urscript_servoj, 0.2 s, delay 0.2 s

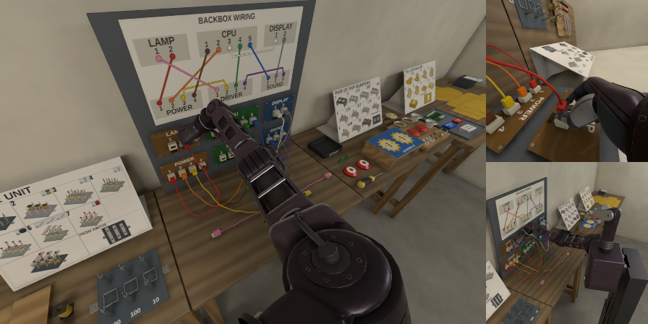R joints 58 35 -13 42 72 -73 -114, 658 -352 1121, 60 -12 -79, 18 98 -1, 5, tips 16 29 104, 13 54 105, 5 38 52, -8 36 47, -18 35 43. Torso joints 851. Base. Head -47 43. Camera 103 -63 1578, 50 -54 -68, -74 -68 0
servoj([1.0078, 0.6045, -0.2207, 0.7264, 1.2623, -1.2784, -1.9859])
rq_move(239)
set_thumb([0.016, 0.029, 0.104])
set_index([0.013, 0.054, 0.105])
set_middle([0.005, 0.038, 0.052])
set_ring([-0.008, 0.036, 0.047])
set_little([-0.018, 0.035, 0.043])
set_torso([0.851])
set_base([0.000, 0.000, 0.0000])
set_head([-0.8277, 0.7515])

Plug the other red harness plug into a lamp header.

servoj([0.8488, 0.6176, -0.1566, 0.9121, 1.2884, -1.1386, -2.0579])
rq_move(255)
set_thumb([0.015, 0.063, 0.085])
set_index([0.020, 0.016, 0.082])
set_ring([-0.009, 0.036, 0.047])
set_base([0.000, 0.000, 0.0001])
set_head([-0.8303, 0.7515])
